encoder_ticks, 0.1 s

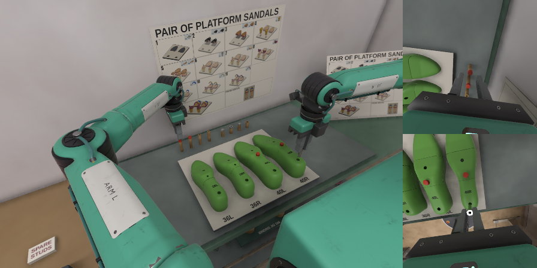R joints 94 56 -90 135 -86 91 -101, 403 -212 143, 0 0 -100, 0 -100 0, 14. L joints 92 20 -95 67 -86 87 -46, 723 110 110, -1 0 -100, 100 -6 -1, 31. Torso joints 588. Base. Camera 84 257 614, 73 -28 -62, -42 -90 -8
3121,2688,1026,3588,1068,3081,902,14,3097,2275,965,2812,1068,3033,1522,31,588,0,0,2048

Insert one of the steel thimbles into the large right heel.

3137,2688,1007,3589,1071,3070,900,0,3096,2275,962,2814,1063,3028,1518,31,580,0,0,2048
